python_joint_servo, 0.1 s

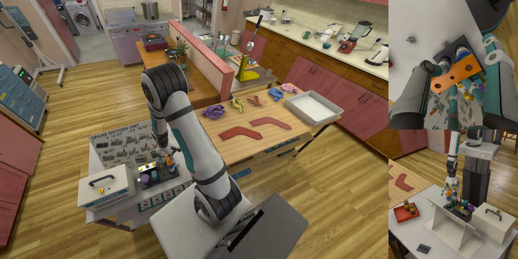R joints 1 37 123 -2 19 -75, 475 -10 179, -1 -1 -100, 26 97 -1, 35, tips 0 -26 146, 89 -29 145, 15 21 146, -15 21 146, -89 -29 145. Torso joints 896. Base. Camera 3 139 1018, 50 -40 -77, -62 -79 0
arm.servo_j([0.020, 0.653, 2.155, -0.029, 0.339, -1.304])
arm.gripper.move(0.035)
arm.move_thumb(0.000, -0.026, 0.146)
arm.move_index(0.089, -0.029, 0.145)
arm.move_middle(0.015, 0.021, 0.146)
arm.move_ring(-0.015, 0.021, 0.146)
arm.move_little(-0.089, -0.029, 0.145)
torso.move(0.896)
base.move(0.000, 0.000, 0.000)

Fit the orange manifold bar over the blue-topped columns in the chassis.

arm.servo_j([0.020, 0.678, 2.146, -0.031, 0.322, -1.301])
arm.gripper.move(0.021)
arm.move_thumb(0.000, -0.009, 0.138)
arm.move_index(0.090, -0.029, 0.145)
arm.move_middle(0.009, 0.010, 0.141)
arm.move_ring(-0.010, 0.008, 0.140)
